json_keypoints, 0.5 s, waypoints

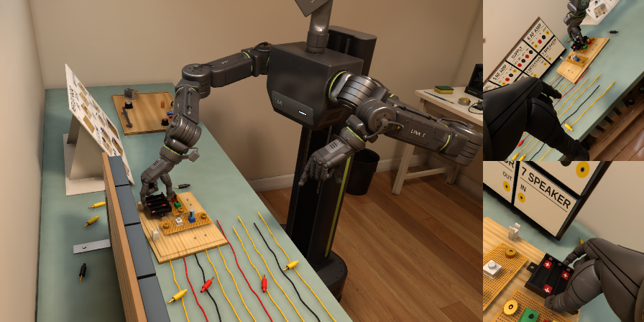R 664 58 48, 5 20 -98, 98 -17 1, 36, tips 12 6 104, 12 71 105, 5 38 52, -9 36 47, -18 35 43. L 379 362 181, 0 0 -100, -91 42 0, 60, tips 13 11 103, 13 -88 104, 5 -36 62, -9 -33 56, -18 -33 51. Base. Camera 1073 869 679, -57 -66 -48, -78 62 8
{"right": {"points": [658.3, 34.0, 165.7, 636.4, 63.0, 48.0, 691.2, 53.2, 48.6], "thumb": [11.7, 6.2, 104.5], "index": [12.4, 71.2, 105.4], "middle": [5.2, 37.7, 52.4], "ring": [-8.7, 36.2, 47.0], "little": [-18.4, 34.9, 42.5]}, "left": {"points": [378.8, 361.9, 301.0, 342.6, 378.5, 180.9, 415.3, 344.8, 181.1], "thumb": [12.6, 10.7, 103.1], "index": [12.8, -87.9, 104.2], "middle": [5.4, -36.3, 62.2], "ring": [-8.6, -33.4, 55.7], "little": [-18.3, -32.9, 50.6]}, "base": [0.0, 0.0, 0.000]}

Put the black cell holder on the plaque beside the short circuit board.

{"right": {"points": [659.2, 32.5, 161.3, 645.7, 60.5, 43.7, 685.3, 53.4, 44.3], "thumb": [12.5, 25.2, 102.5], "index": [14.0, 51.6, 103.3], "middle": [5.2, 37.7, 52.3], "ring": [-9.0, 35.5, 46.9], "little": [-18.0, 34.9, 42.4]}, "left": {"points": [378.7, 361.5, 301.1, 342.4, 378.2, 181.1, 415.3, 344.4, 181.2], "thumb": [13.2, 10.0, 103.5], "index": [12.8, -89.2, 103.7], "middle": [5.4, -36.1, 62.7], "ring": [-8.3, -33.4, 56.0], "little": [-18.2, -32.9, 50.5]}, "base": [0.1, 0.1, 0.000]}
